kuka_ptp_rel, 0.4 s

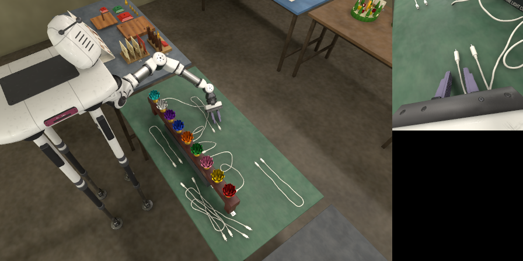R joints -23 93 123 79 22 42 92, 762 -262 816, -18 -69 -70, -97 25 0, 28. Torso joints 680. Base. Camera 53 -1069 2248, 32 47 -82, 81 -58 -2

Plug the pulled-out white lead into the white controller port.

PTP_REL {A1 -2.54, A2 3.42, A3 -0.46, A4 5.80, A5 -0.27, A6 -2.32, A7 -2.91}
